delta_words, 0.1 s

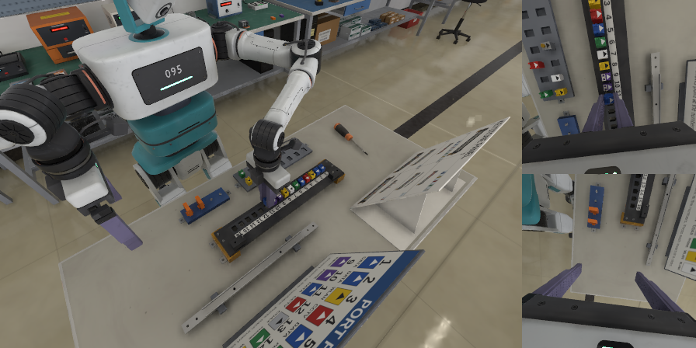R -297 431 247, 0 100 0, 61 0 -79, 128. L 10 601 405, 0 100 0, 61 0 -79, 21. Base. Camera 679, -1 76 65, 100 1 0

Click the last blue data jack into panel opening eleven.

R right 0 L down 3 tipaway 0 close 21 B500500500
